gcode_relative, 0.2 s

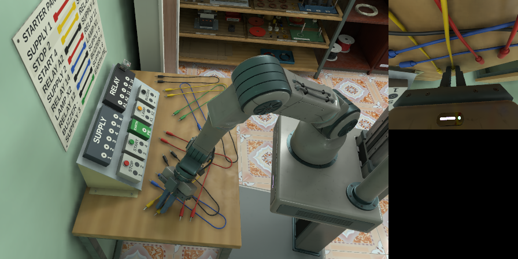R 498 267 816, 38 59 -71, -84 54 -1, 10. Base. Camera 366 653 1692, 9 -63 -77, -98 -20 6

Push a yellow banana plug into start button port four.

G91 G1 X0.0 Y0.0 Z0.0 A0.0 B0.0 C0.0 S0.0
